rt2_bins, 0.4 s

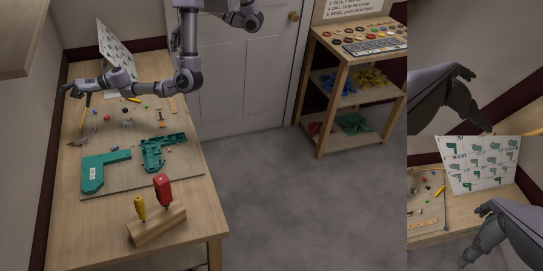R 222 -64 1048, -37 44 -82, 92 6 -39, 96, tips 15 -12 123, 26 105 124, 5 106 125, -16 106 122, -40 102 103. L 473 490 1041, 50 42 -76, -63 -42 -65, 96, tips 15 12 123, 26 -105 124, 5 -106 125, -11 -40 67, -27 -37 60. Base. Camera -475 1311 1846, 29 -67 -68, -93 -37 -4

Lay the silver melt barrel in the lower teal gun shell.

0 128 128 128 128 128 128 0 128 128 128 128 128 128 128 128 128 128 128 128 128 128 128 100 152 105 82 115 177 0 128 128 128 128 128 128 128 128 128 128 128 128 128 128 128 128 128 128
